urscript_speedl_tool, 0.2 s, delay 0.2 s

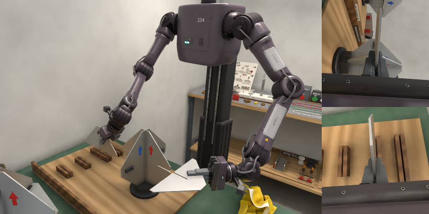R -258 526 1009, -50 78 39, 63 2 78, 3. L 114 485 696, -99 0 -13, 0 -100 0, 3. Base. Camera 634, 1 33 95, 100 -2 0

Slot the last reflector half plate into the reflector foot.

speedl(in_tool([0.002, -0.021, -0.061, 0.57, -0.44, -0.03]), a=5) # right
rq_move(255) # right
speedl(in_tool([-0.002, 0.001, 0.001, 0.00, 0.00, 0.00]), a=5) # left
rq_move(255) # left
set_base([0.000, 0.000, 0.00])
